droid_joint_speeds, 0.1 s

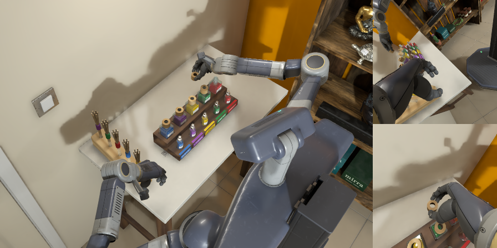R joints 71 101 -101 93 63 -45 100, 593 -389 178, 39 32 -86, 64 -77 0, 26, tips 14 26 124, 24 67 125, 7 67 125, -10 43 56, -22 42 51. L joints 52 88 -89 105 117 -67 -53, 384 99 143, 0 0 -100, 18 98 0, 41, tips 15 -19 124, 24 -75 125, 6 -75 125, -10 -41 66, -21 -39 60. Torso joints 532. Base. Camera -114 534 1382, 38 -46 -80, -76 -65 1

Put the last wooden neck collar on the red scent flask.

[0.62, -0.06, -0.05, 0.03, 0.32, 0.36, -0.68, 0.89, 0.000, 0.000, 0.000, 0.000, 0.000, 0.000, 0.000, 0.000, 0.000, 0.000, 0.000, 0.000, 0.000, 0.000, 0.000, -0.01, 0.00, 0.00, -0.01, 0.00, 0.00, 0.00, 0.57, 0.000, 0.000, 0.000, 0.000, 0.000, 0.000, 0.000, 0.000, 0.000, 0.000, 0.000, 0.000, 0.000, 0.000, 0.000, -0.001, 0.000, 0.000, 0.00]
